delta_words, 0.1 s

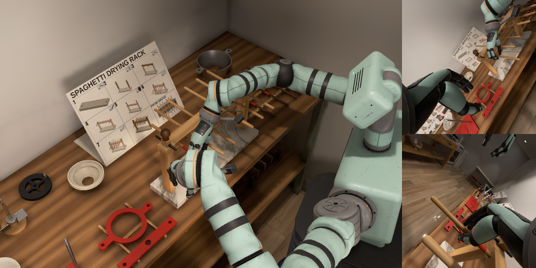R -1 1006 883, -6 100 -8, -63 -10 -77, 18, tips 13 24 105, 17 54 105, 4 55 105. L -38 864 658, 0 100 0, 56 0 -83, 35, tips 12 -16 105, 18 -63 105, 4 -63 105. Base. Camera 1250, 0 72 70, 100 -1 0

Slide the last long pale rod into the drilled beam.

R right 0 close 6t500505500i501497500m499497500 L right 0 close 1t500501500i500499500m499500501 B500500500
